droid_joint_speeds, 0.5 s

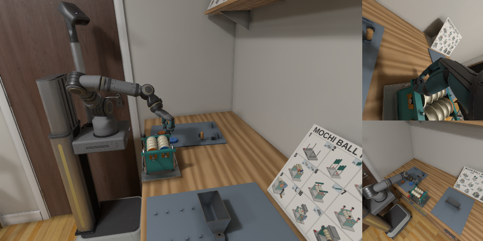R joints 110 48 95 120 95 -52 -115, 419 -245 965, 0 0 -100, 74 -67 0, 11, tips 13 22 104, 13 55 105, 6 37 53. Torso joints 522. Base. Camera 379 -1203 1391, 10 93 -37, 99 -13 -5

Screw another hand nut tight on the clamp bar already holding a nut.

[-0.01, 0.00, -0.02, 0.01, -0.02, 0.01, 0.02, 1.00, 0.000, 0.000, 0.000, 0.000, 0.000, 0.000, 0.000, 0.000, 0.000, 0.000, 0.000, 0.000, 0.000]
